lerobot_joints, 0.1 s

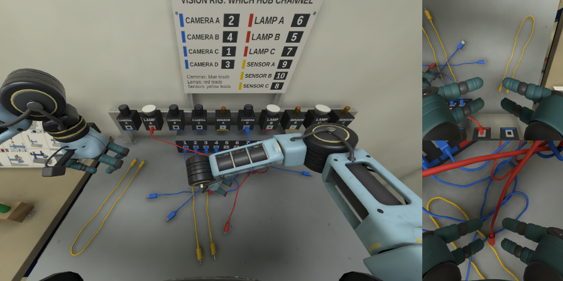R joints 84 12 -105 108 -118 93 44, 399 -15 47, 32 -22 -92, -55 -83 0, 25, tips 19 -21 109, 19 21 109, -19 20 109, -19 -21 109. L joints 83 79 -62 131 -77 106 143, 346 288 236, -1 0 -100, 0 100 0, 25, tips 19 21 109, 19 -21 109, -19 -21 109, -19 21 109. Torso joints 734. Base. Head 0 47. Camera 133 2 575, 68 0 -73, 0 -100 0
{"right_j1.pos": 83.7, "right_j2.pos": 11.7, "right_j3.pos": -104.7, "right_j4.pos": 108.1, "right_j5.pos": -118.0, "right_j6.pos": 92.6, "right_j7.pos": 43.5, "right_grip.pos": 22, "right_thumb_x.pos": 18.6, "right_thumb_y.pos": -20.7, "right_thumb_z.pos": 108.6, "right_index_x.pos": 18.6, "right_index_y.pos": 20.6, "right_index_z.pos": 108.9, "right_middle_x.pos": -18.6, "right_middle_y.pos": 20.5, "right_middle_z.pos": 108.8, "right_ring_x.pos": -18.6, "right_ring_y.pos": -21.0, "right_ring_z.pos": 108.6, "left_j1.pos": 82.6, "left_j2.pos": 79.4, "left_j3.pos": -62.3, "left_j4.pos": 130.6, "left_j5.pos": -77.2, "left_j6.pos": 106.5, "left_j7.pos": 142.7, "left_grip.pos": 23, "left_thumb_x.pos": 18.6, "left_thumb_y.pos": 20.9, "left_thumb_z.pos": 108.6, "left_index_x.pos": 18.6, "left_index_y.pos": -20.6, "left_index_z.pos": 108.8, "left_middle_x.pos": -18.6, "left_middle_y.pos": -20.6, "left_middle_z.pos": 108.8, "left_ring_x.pos": -18.6, "left_ring_y.pos": 20.5, "left_ring_z.pos": 109.2, "t1.pos": 734.5, "forward.pos": 0.0, "left.pos": 0.0, "turn_left.pos": 0.0, "pan.pos": 0.0, "tilt.pos": 46.7}

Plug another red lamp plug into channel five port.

{"right_j1.pos": 84.0, "right_j2.pos": 4.9, "right_j3.pos": -109.1, "right_j4.pos": 106.2, "right_j5.pos": -122.6, "right_j6.pos": 99.1, "right_j7.pos": 51.1, "right_grip.pos": 23, "right_thumb_x.pos": 18.6, "right_thumb_y.pos": -20.6, "right_thumb_z.pos": 108.6, "right_index_x.pos": 18.6, "right_index_y.pos": 20.5, "right_index_z.pos": 109.0, "right_middle_x.pos": -18.6, "right_middle_y.pos": 20.4, "right_middle_z.pos": 108.9, "right_ring_x.pos": -18.6, "right_ring_y.pos": -21.7, "right_ring_z.pos": 108.5, "left_j1.pos": 82.6, "left_j2.pos": 79.4, "left_j3.pos": -62.3, "left_j4.pos": 130.6, "left_j5.pos": -77.2, "left_j6.pos": 106.4, "left_j7.pos": 142.6, "left_grip.pos": 23, "left_thumb_x.pos": 18.6, "left_thumb_y.pos": 21.0, "left_thumb_z.pos": 108.7, "left_index_x.pos": 18.6, "left_index_y.pos": -20.6, "left_index_z.pos": 108.6, "left_middle_x.pos": -18.6, "left_middle_y.pos": -20.6, "left_middle_z.pos": 108.6, "left_ring_x.pos": -18.6, "left_ring_y.pos": 20.5, "left_ring_z.pos": 108.6, "t1.pos": 734.5, "forward.pos": 0.0, "left.pos": 0.0, "turn_left.pos": 0.0, "pan.pos": 0.0, "tilt.pos": 46.7}
